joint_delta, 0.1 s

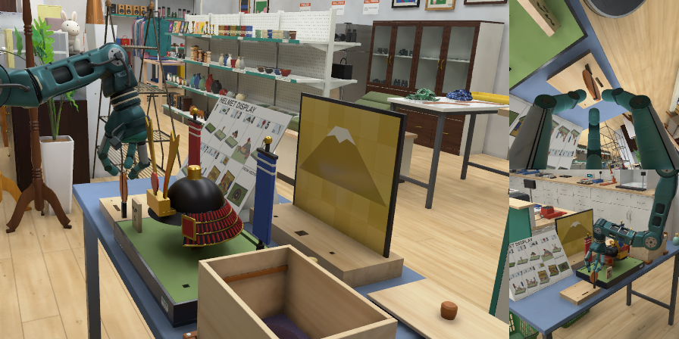R joints -9 2 103 -21 -93 -98, 423 65 905, 7 34 -94, -31 90 31, 28, tips 0 -23 152, 19 11 152, -19 11 152. Torso joints 813. Base. Camera -60 -944 1208, 63 73 -26, 77 -64 5

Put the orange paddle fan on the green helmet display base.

R501495456503546519493t500505500i496498500m504498500
